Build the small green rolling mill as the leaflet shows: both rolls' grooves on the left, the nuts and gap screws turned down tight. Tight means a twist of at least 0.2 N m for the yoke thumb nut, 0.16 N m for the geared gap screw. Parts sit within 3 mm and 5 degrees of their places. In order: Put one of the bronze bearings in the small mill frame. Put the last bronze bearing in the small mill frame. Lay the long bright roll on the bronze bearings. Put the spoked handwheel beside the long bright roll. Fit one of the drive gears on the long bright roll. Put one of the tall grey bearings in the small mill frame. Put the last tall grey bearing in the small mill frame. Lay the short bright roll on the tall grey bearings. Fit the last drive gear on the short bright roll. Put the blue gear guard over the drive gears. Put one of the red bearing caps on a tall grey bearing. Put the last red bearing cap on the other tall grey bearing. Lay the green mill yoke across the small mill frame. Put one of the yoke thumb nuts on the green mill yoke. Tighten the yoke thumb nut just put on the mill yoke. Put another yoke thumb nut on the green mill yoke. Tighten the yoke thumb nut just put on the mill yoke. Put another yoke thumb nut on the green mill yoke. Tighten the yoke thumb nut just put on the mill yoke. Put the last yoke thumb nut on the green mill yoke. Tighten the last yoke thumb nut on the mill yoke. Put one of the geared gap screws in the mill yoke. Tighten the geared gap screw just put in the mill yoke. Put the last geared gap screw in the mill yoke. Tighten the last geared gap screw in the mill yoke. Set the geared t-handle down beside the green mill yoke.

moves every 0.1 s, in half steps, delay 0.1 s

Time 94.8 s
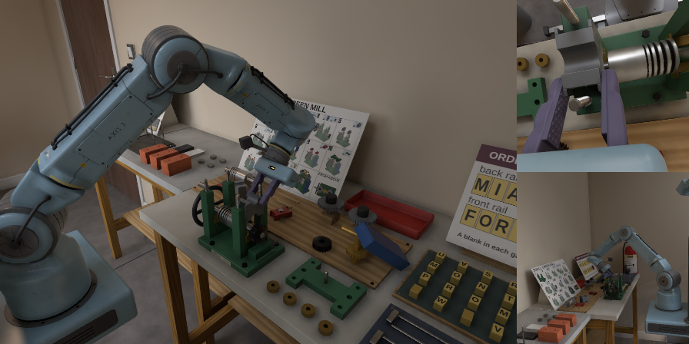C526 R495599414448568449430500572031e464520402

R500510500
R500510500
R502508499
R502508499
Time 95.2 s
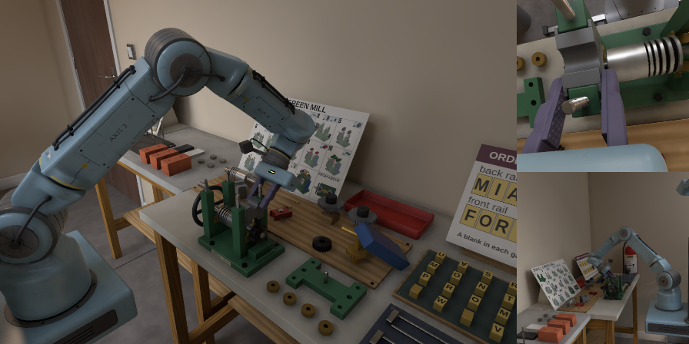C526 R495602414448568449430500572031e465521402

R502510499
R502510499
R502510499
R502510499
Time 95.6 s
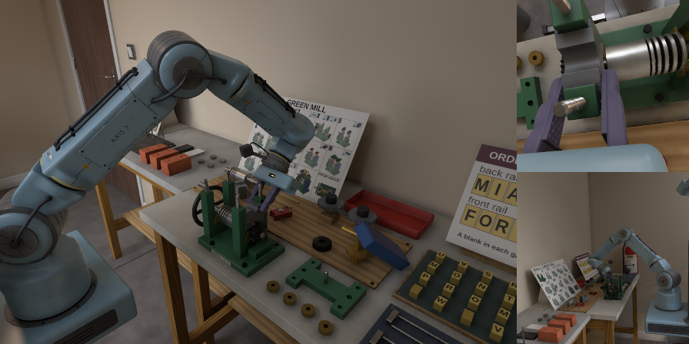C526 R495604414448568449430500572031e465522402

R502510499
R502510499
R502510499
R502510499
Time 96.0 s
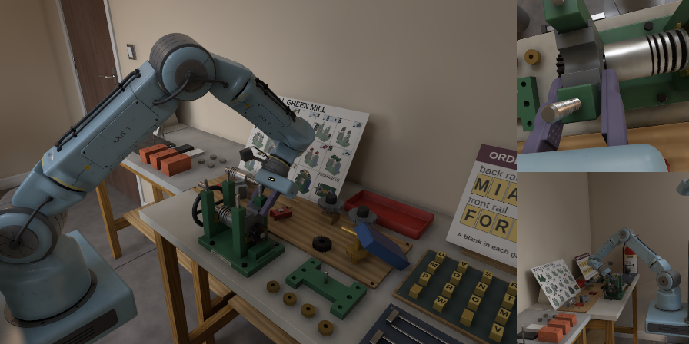C526 R495607414448568449430500572031e466524402

R502508499
R502504499
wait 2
R500498500
hold
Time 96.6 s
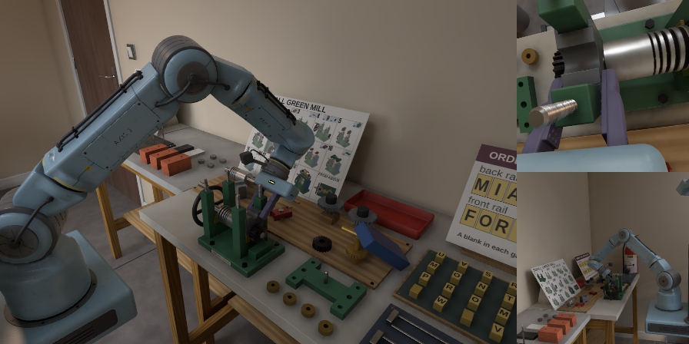C526 R495608414448568449430500571031e467524403

hold
hold
R500500500500500500510
R500500500500500500508
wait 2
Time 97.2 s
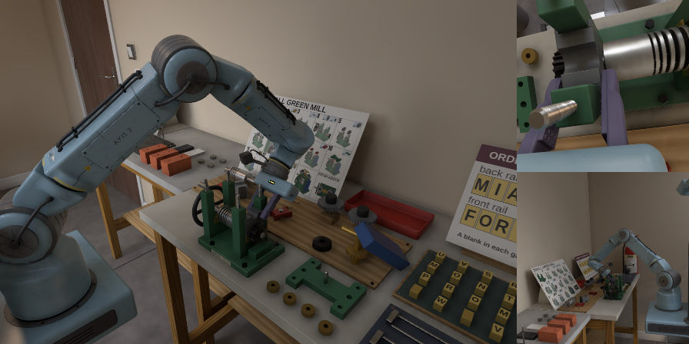C526 R495608414448569449430500571038e467524402

hold
R498502504
R502492509
R516464520
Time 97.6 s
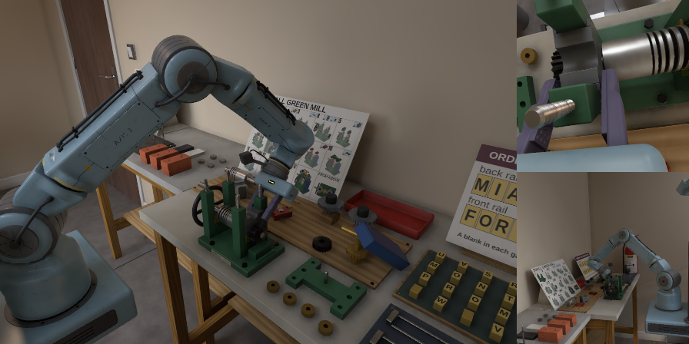C526 R495607415448568449430500572039e467524403

R527440527
R531434532
R519450543503490500500
R491488572510470497500
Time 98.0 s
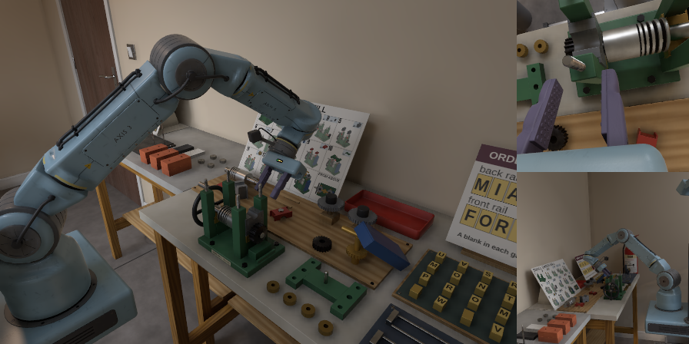C526 R500595422449569448428499570039e465524408

R468520597516452495500
R460532607516444495500
R460534604513444494506e478504546
R460532604512444496500
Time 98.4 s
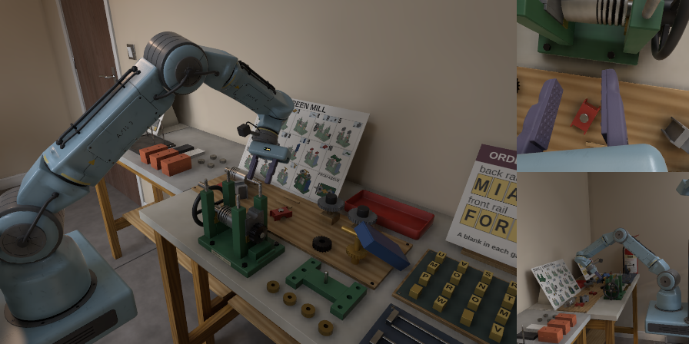C526 R493600444474577441407496536039e459524418

R461530605509442495500
R460530607506442495500
R460530607503442495500
R461530605499442496500
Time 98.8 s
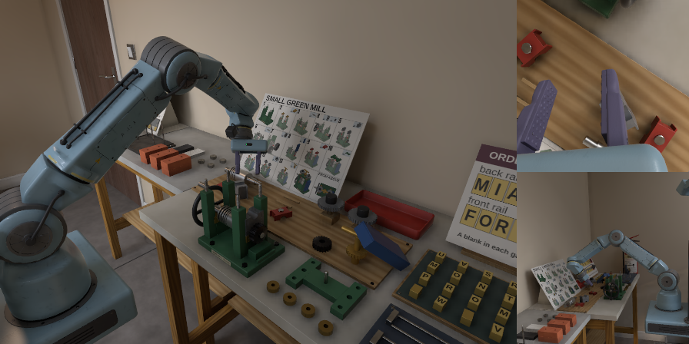C526 R484607468503580440400498492045e452527433

R469526589496452495500
R483514547497476497500
hold
hold
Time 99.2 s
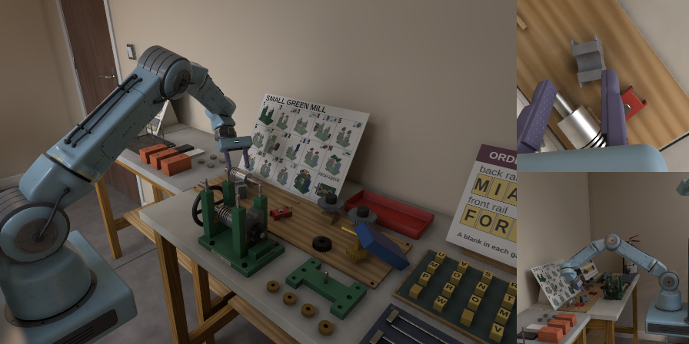C526 R480611480518579441404500470045e448531442

hold
R500520503
R500542503e518524506
R501548502
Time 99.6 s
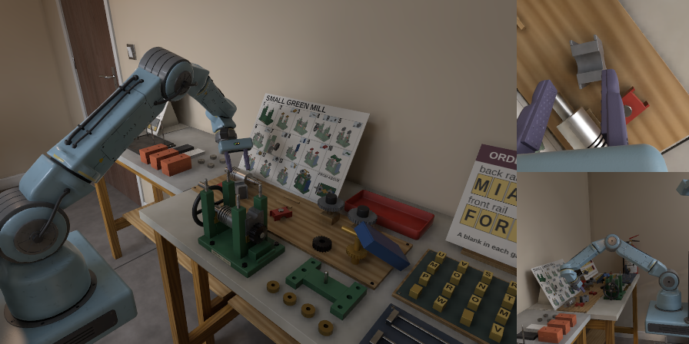C526 R479615480518579441404500471045e449534442

R504542502
R503534503
R504526502
R503514500
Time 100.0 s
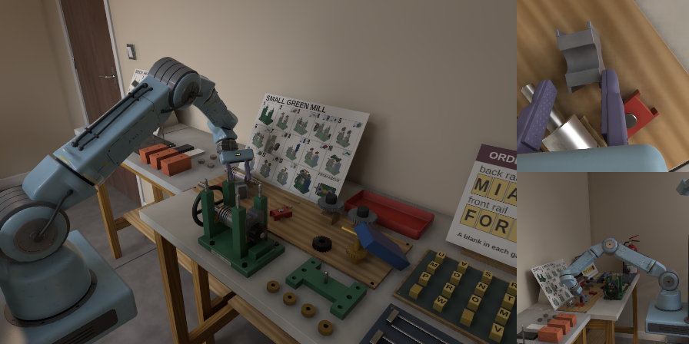C526 R480623481518579441404500471045e452539444

hold
R500500500
R500500500500500500460
R500500500500500500460
R503500500500500500460
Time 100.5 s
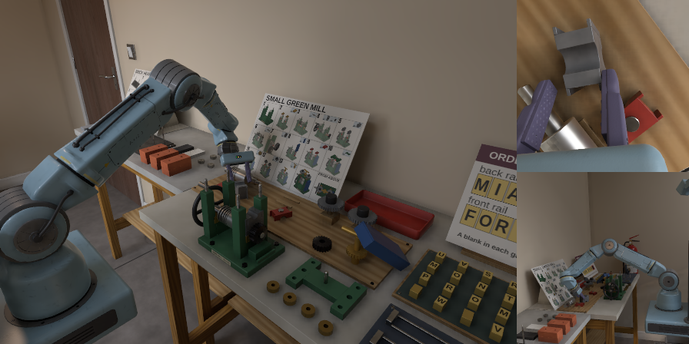C526 R480623481518579441404500471041e452539444

R503500500500500500464
hold
R500500500
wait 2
R500468500
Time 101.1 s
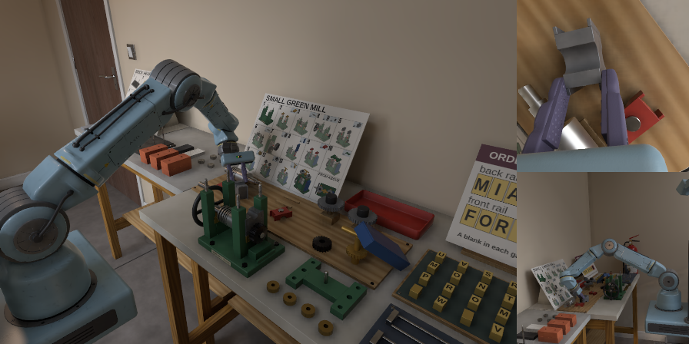C526 R481624481518579441404500471031e452539444

R499432496500504500500
R496402485504518499500
R494390474507534499500e489442455
R494382467508544501500
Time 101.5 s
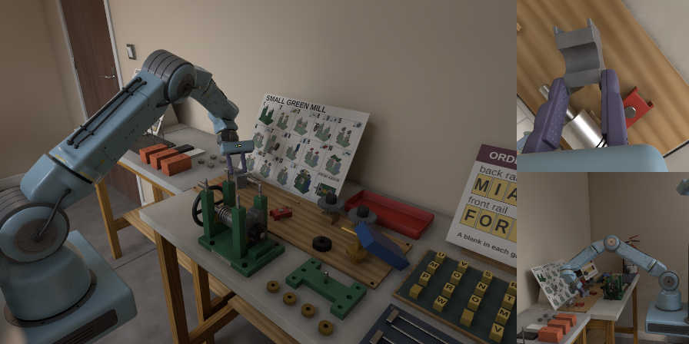C526 R480608479512580441402500480031e449528438

R492384465506546501500
R492382465504546502500
R493386459503548500500
R491400441501550502500
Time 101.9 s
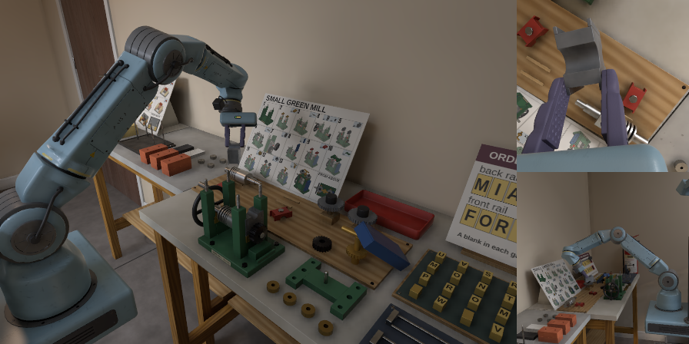C526 R479583471492583445401500515031e445517428

R489420419498552504500
R490450401495552504500
R489480391493550503500
R491508389491546505500e494466428
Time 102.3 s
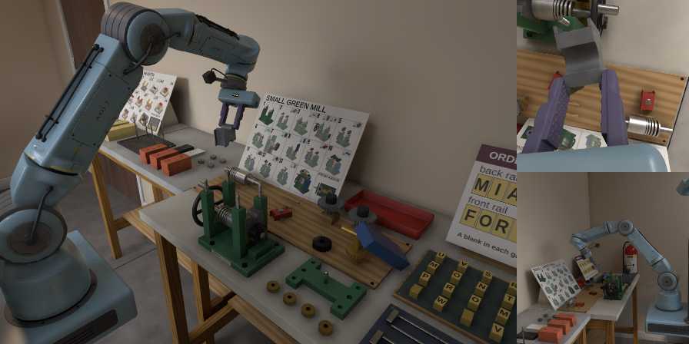C526 R476568452470582452414499552031e441506413

R492534401491540505500
R499572434493526503500
R500594472496512501500
R502566493
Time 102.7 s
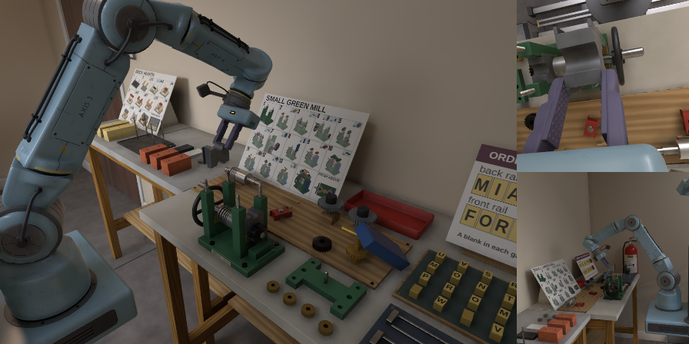C526 R475579435456579457430499571031e444505406

hold
R500498500
hold
R500498500498500501500
